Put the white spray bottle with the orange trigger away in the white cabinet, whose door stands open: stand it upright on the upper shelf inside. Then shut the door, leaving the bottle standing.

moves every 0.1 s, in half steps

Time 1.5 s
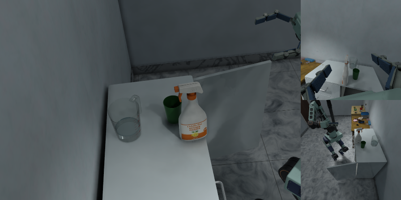C543 R574672495402508480478465591138e653636428

hold
R500514500496500502500
R500536498490498506500
R492556496484496505500
R484572493480496503500
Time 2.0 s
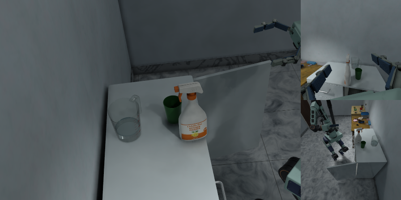C543 R574679495403503478478471593138e647634434

R472580491478496497500e387482573
R456586490480496491500e355492572
R444584488483496485500e363504556
R436582489485498479500e404510534
R432576489489500477500
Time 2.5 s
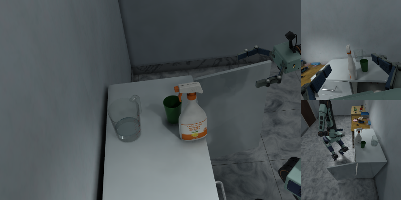C543 R559703491404510474474492596138e615633450

R430578489493500478500
R432578491495500476500
R432578491497500476500e444514498
R435574487499500476500e450512490
R433570483503502478500e465508482
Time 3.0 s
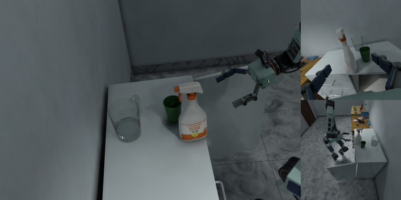C543 R541724488408529473472501596138e598637451

R443556481503504482500e477504477
R455542482503502486500e485502477
R470524489502502490500e495500484
R486510495
hold
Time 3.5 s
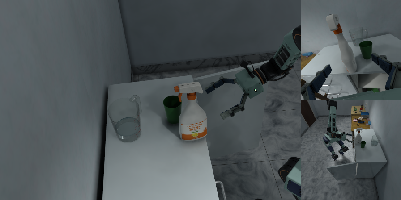C543 R532733484411538475474502596138e593638447

hold
hold
R488506493502500498500
R477514487502500494491
R467522481502502492500
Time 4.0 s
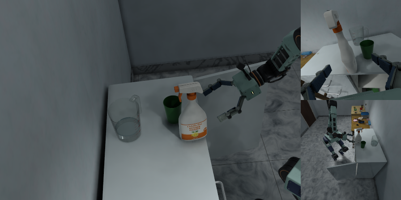C543 R528734483412541475474502596136e593638445

R459526478504502492479
R455530476504502492500
R455530478504502492487
R459526480504502492500
R465522482502502492491e479508479
